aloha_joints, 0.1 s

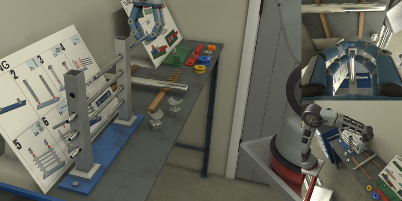R joints 72 27 90 11 70 142, 491 -514 225, 14 16 -98, -77 63 -1, 14, tips 19 -15 146, 18 16 146, -18 15 146, -18 -14 146. Torso joints 419. Base. Camera 819 445 539, -30 -83 -47, -94 34 0
[1.261, 0.478, 1.570, 0.199, 1.214, 2.485, 0.11, 0.019, -0.015, 0.146, 0.018, 0.016, 0.146, -0.018, 0.015, 0.146, -0.018, -0.014, 0.146, 0.419, 0.000, 0.000, 0.000]

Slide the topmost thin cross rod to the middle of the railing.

[1.261, 0.478, 1.570, 0.199, 1.214, 2.485, 0.07, 0.019, -0.011, 0.146, 0.018, 0.013, 0.146, -0.018, 0.011, 0.146, -0.018, -0.010, 0.146, 0.419, 0.000, 0.000, 0.000]
